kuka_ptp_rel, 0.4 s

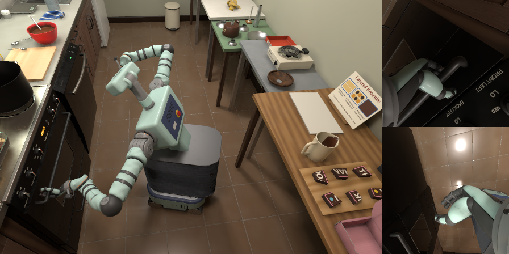R joints 95 122 -73 120 -69 58 -52, 545 -343 801, 61 72 -34, -22 -26 -94, 26, tips 13 20 104, 18 59 105, 4 59 106. L joints 13 90 -11 119 -1 -60 -55, 615 478 734, 87 26 41, -39 -12 91, 33, tips 13 -18 104, 18 -63 105, 3 -65 105. Torso joints 25. Base. Camera -157 895 1858, 7 -66 -75, -99 -15 4

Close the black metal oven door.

R: PTP_REL {A1 0.01, A2 0.05, A3 -0.02, A4 0.03, A5 0.04, A6 -0.02, A7 -0.04}
R: GRIP(26.8)
L: PTP_REL {A1 -0.27, A2 0.46, A3 0.15, A4 0.10, A5 0.18, A6 0.27, A7 -0.02}
L: GRIP(29.6)
L: SET_middle({middle_x -0.1, middle_y 3.8, middle_z -0.7})
